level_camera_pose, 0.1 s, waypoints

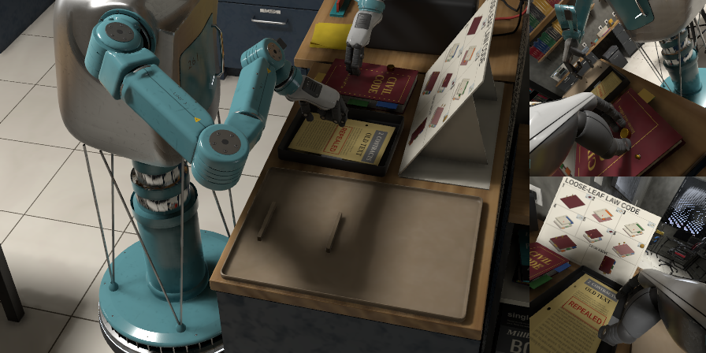R 75 1040 1470, 12 94 31, 93 0 -36, 37, tips 15 11 124, 15 82 126, 6 43 74. L 169 1094 1768, -1 100 0, 36 0 93, 21, tips 15 -29 124, 24 -65 125, 6 -66 125. Base. Camera 1143, -3 63 78, 100 5 0
R519760618512594531593500464037t500500500i500500500m500500500 L542774692499600500536500593021t500500500i500500500m500500500 B500500500

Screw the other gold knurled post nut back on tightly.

R519760618512594531593500464036i500501500 L542775692499600500528500596014t500497500i500505500m500504500 B501500500
